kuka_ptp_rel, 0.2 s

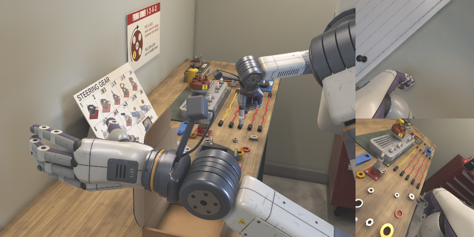R joints 31 57 -54 110 25 -103 118, 459 -386 164, 0 0 -100, 25 -97 0, 72, tips 15 -12 123, 16 105 124, 6 43 74, -10 40 66, -21 39 60. L joints -33 18 49 135 54 -24 75, 400 467 458, 91 -40 3, -40 -91 -9, 96, tips 15 12 123, 21 -106 124, 4 -106 125, -13 -107 122, -28 -104 102. Torso joints 928. Base. Camera -20 886 725, 46 -79 -39, -86 -51 2

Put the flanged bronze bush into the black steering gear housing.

R: PTP_REL {A1 -0.07, A2 0.16, A3 -0.01, A4 0.15, A5 -0.17, A6 0.14, A7 -0.07}
R: GRIP(71.5)
